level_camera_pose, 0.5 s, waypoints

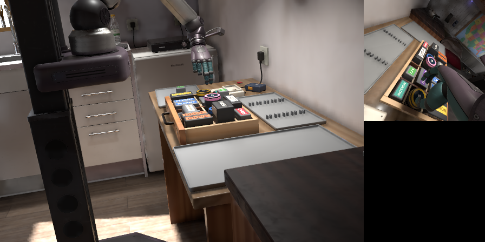R 70 317 1462, 2 100 -1, 10 -1 -99, 48, tips 15 16 124, 23 78 126, 6 78 126, -10 40 66, -22 40 59. Base. Camera 1195, -3 31 95, 100 10 0
R518579615502600499510499401048t500500500i500500500m500500500r500500500l500500500 B500500500

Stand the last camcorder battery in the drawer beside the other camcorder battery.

R492580637500600499501499400048i500499500l501499501
